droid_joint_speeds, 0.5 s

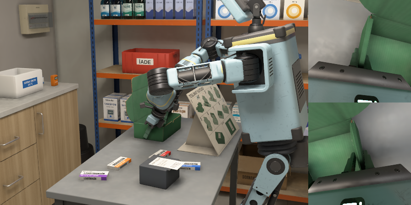R joints 108 17 -126 91 -102 51 -100, 513 -88 36, 25 1 -97, 2 -100 -1, 24. L joints 96 29 -114 101 47 -61 91, 513 136 22, 45 1 -89, 2 -100 0, 9. Torso joints 495. Base. Camera -324 1773 641, 43 -87 -24, -90 -44 -1

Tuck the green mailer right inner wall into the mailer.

[-0.10, 0.05, 0.03, 0.07, -0.38, 0.01, 0.23, 1.00, 0.00, 0.00, 0.00, 0.00, 0.00, 0.00, 0.00, 1.00, -0.001, 0.000, 0.000, 0.000]
